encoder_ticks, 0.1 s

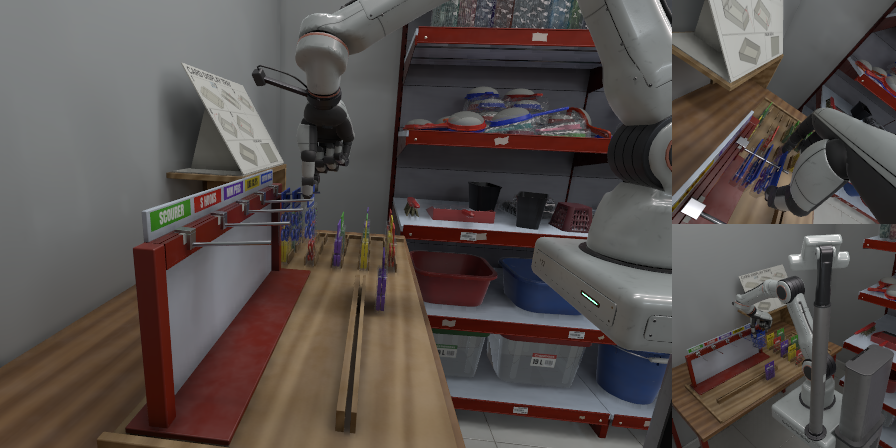R joints 2 23 96 -63 75 89, 651 -151 240, 5 0 -100, 0 -100 0, 42, tips 21 23 177, 21 109 178, 9 64 89, -14 60 80, -31 60 73. Torso joints 588. Base. Camera 518 644 356, 9 -97 -24, -99 -10 4
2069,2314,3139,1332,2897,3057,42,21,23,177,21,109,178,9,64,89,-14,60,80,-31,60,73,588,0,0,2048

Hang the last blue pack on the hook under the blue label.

2068,2327,3129,1328,2890,3062,27,22,35,176,23,99,177,9,64,89,-14,60,80,-31,60,72,588,0,0,2048
